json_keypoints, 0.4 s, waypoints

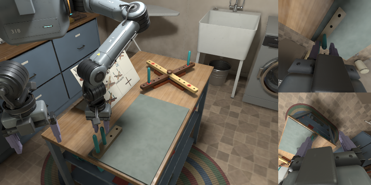R 660 -10 332, 0 0 -100, 0 -100 0, 94. L 481 180 128, 0 0 -100, 41 91 0, 36. Base. Camera 1119 132 789, -75 26 -61, 35 94 -3
{"right": {"points": [659.5, -10.3, 451.9, 659.5, 46.7, 331.9, 659.5, -67.3, 331.9]}, "left": {"points": [480.8, 179.6, 248.0, 492.1, 205.0, 128.0, 469.5, 154.1, 128.0]}, "base": [0.0, 0.0, 0.000]}

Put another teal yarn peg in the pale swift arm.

{"right": {"points": [659.6, -10.2, 452.1, 659.6, 46.9, 332.1, 659.6, -67.1, 332.0]}, "left": {"points": [480.5, 179.5, 248.2, 484.7, 188.6, 128.2, 476.6, 170.3, 128.2]}, "base": [-0.1, 0.0, 0.000]}
